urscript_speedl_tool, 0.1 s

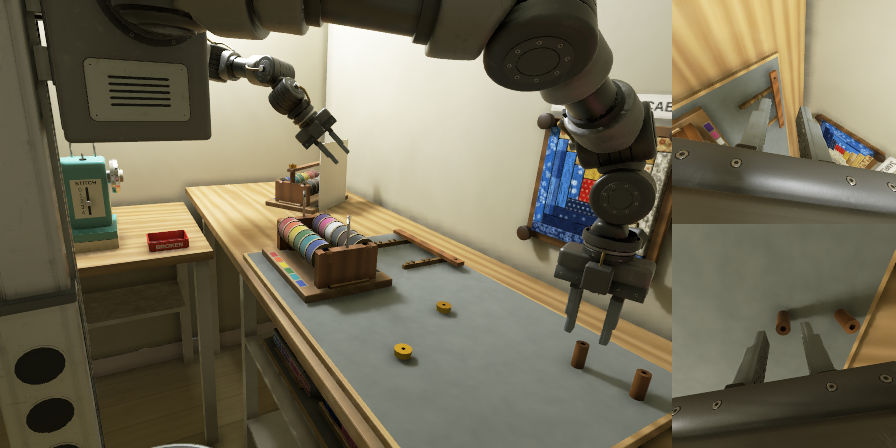R 390 325 545, 0 100 0, 74 0 -68, 36. L 18 169 1143, 71 71 1, 71 -71 3, 30. Base. Camera 1206, 1 31 95, 100 -4 0

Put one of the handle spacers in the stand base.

speedl(in_tool([0.001, 0.000, 0.057, 0.00, 0.00, 0.00]), a=5) # right
rq_move(171) # right
speedl(in_tool([0.000, 0.000, 0.000, 0.00, 0.00, 0.00]), a=5) # left
rq_move(186) # left
set_base([0.000, 0.000, 0.00])
